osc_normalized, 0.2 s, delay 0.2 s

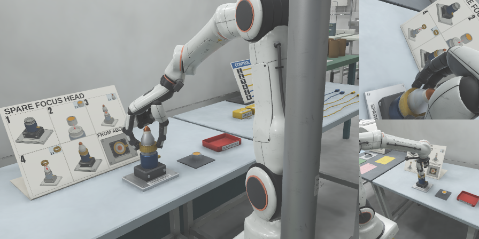R 572 -68 126, 0 -1 -100, 77 64 -1, 50, tips 21 31 177, 33 102 178, 8 101 178, -14 61 80, -31 59 72. Base. Camera -292 634 543, 68 -67 -30, -71 -70 -5

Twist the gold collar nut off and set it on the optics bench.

[0.006, 0.000, 0.002, 0.005, 0.000, 0.572, 0.49, 0.000, 0.000, 0.000, 0.000, 0.000, 0.000, 0.000, 0.000, 0.000, 0.000, 0.000, 0.000, 0.000, 0.000, 0.000, 0.000, 0.000, 0.000]
